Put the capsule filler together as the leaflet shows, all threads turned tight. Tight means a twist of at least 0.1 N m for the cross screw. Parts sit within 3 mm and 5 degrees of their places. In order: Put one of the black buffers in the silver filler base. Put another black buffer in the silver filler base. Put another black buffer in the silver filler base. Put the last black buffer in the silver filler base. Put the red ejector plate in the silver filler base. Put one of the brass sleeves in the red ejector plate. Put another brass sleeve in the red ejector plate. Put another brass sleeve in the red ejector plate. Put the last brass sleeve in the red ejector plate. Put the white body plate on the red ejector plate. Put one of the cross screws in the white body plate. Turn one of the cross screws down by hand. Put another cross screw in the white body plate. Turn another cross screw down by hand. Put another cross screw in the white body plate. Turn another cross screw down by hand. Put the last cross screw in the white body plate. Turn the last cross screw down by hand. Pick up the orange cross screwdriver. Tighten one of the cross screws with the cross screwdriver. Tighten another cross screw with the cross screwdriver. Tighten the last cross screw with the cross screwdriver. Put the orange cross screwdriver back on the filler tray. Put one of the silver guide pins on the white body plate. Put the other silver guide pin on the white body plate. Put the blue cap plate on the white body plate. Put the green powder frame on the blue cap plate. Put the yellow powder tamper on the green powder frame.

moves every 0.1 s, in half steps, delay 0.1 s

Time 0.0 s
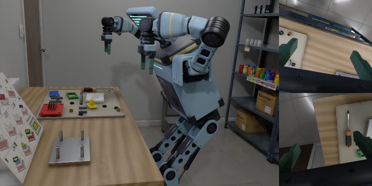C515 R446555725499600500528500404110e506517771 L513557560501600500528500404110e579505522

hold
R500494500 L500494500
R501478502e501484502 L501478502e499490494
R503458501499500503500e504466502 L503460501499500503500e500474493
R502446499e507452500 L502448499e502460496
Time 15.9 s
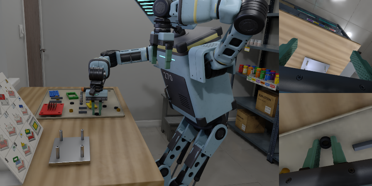C515 R449620577500600500401500488023e457557654 L524541507501600500537500407110e593490475

R500486500
R498470501
R482454504
R461444509
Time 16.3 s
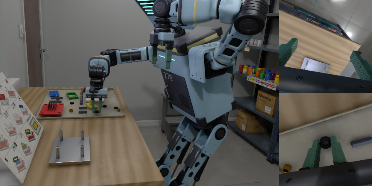C515 R448614577500600500401500488023e456554654 L524541507501600500537500407110e593490475

R439448519
R420460523
R411466526
R411466526
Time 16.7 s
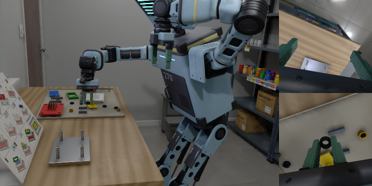C515 R435605581500600500401500488023e456550656 L524541507501600500537500407110e593490475

R419468524
R426472521
R444478515
R464486510
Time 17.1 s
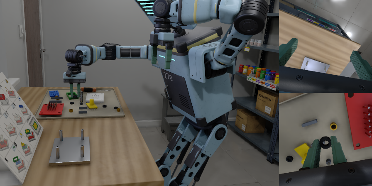C515 R418599587500600499401500488023e456546654 L524541507501600500537500407110e593490475

R483494503
R494498501
hold
hold
hold
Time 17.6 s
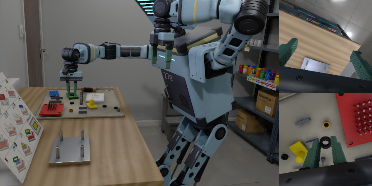C515 R414598587500600500401500488023e456545653 L524541507501600500537500407110e593490475

B501501501
B502505502
B504509504
B505513506
B507517507
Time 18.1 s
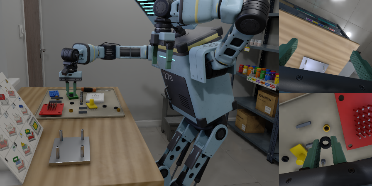C515 R414598584500600499401500487023e455545650 L525541504501600500538500407110e594490473

B508520508
B509523510
B510526512
B512529513
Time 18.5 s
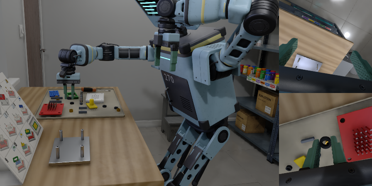C515 R415598567500600500401500484023e454545634 L528541491501600500541500409110e599490462

B513531513
B513534514
B514536515
B515537516
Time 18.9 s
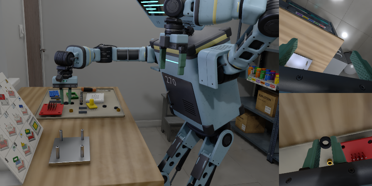C515 R417598548500600500402500480023e453545619 L532541476501600500544500410110e603490452

B515538517
B515539517
B515539517
B516539517
